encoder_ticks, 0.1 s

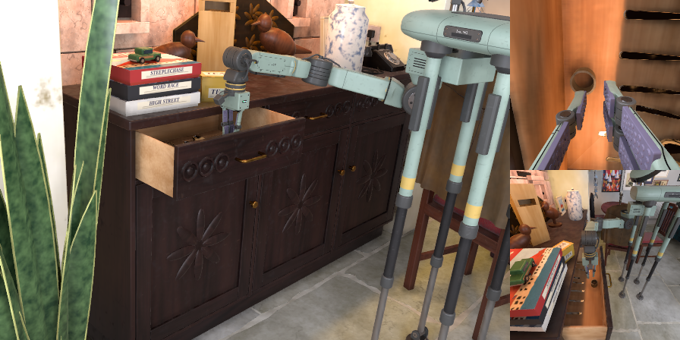R joints -39 98 -84 59 -86 99 -4, 464 608 112, 0 1 -100, 98 22 0, 20. Torso joints 606. Camera -913 1580 642, 74 -58 -36, -59 -80 8
1607,3164,1091,2719,1070,3172,2001,20,606

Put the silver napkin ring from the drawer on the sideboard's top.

1608,3160,1089,2722,1068,3169,2002,21,606
